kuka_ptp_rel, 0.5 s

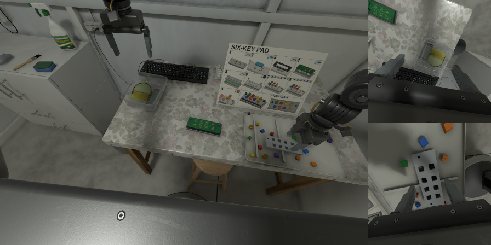R joints 105 60 -124 114 -68 -1 57, 433 -421 69, 0 0 -100, -100 9 0, 65. L joints 129 18 -127 80 -75 40 145, 587 234 326, 0 0 -100, 0 100 0, 110. Torso joints 669. Base. Camera 120 6 603, 56 6 -83, 10 -100 0

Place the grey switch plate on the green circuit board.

R: PTP_REL {A1 -0.64, A2 1.23, A3 0.04, A4 -0.81, A5 1.08, A6 0.17, A7 -1.96}
L: PTP_REL {A1 0.06, A2 -0.03, A3 0.07, A4 0.10, A5 -0.04, A6 -0.02, A7 0.12}
